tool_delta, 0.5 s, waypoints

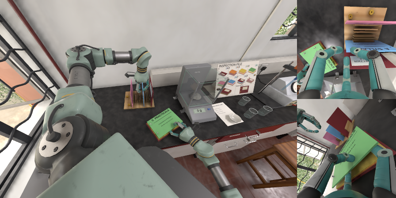R 172 594 365, -54 10 84, 14 99 -3, 61, tips 0 16 130, 41 31 147, -39 30 148. L -55 451 542, -10 99 4, -59 -10 80, 24, tips 0 20 146, 17 -10 147, -18 -10 147. Base. Head 43 45. Camera 1529, 0 71 70, 100 0 0

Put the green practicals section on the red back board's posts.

R501500501501500500485t500513483i495488500m507486499 L506575507497496424501t500500499i500500500m500500500 B500500499
